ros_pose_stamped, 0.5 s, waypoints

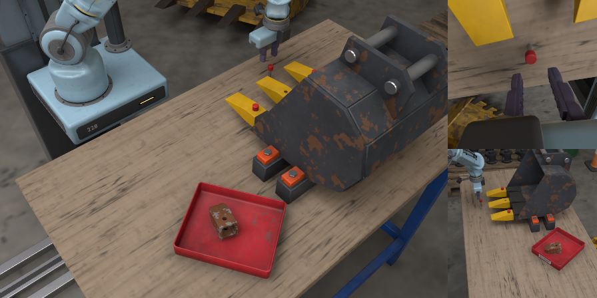R 383 445 81, 0 0 -100, 0 -100 0, 32. Camera 1068 -290 803, -51 42 -75, 63 77 0
pose: {position: {x: 0.3827, y: 0.4454, z: 0.0813}, orientation: {x: 1.000, y: -0.002, z: 0.000, w: 0.002}}
gripper: {position: 0.0317}

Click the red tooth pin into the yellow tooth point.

pose: {position: {x: 0.3942, y: 0.4399, z: 0.0544}, orientation: {x: 1.000, y: -0.002, z: -0.001, w: 0.003}}
